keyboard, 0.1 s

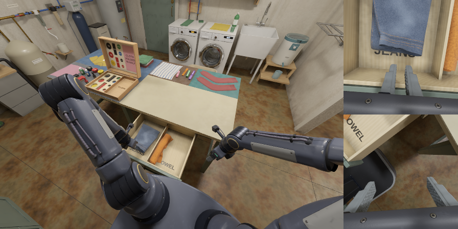R 227 621 254, -9 99 14, 81 -1 58, 90. L -260 768 370, 8 98 18, 91 0 -41, 14. Base. Head 24 50. Camera 1564, 0 77 64, 100 0 0

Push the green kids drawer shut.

L> d3 r1 s13 i2 l1 z39
